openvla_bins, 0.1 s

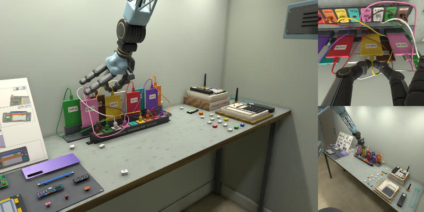R -199 -80 1013, -36 69 63, -81 11 -57, 0, tips 0 -10 176, 30 126 156, 0 13 178, -30 128 154. Base. Camera 1231, 0 -96 -29

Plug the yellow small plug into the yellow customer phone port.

128 123 127 128 128 128 0 128 128 128 128 128 128 128 128 128 128 128 128 128 128 128
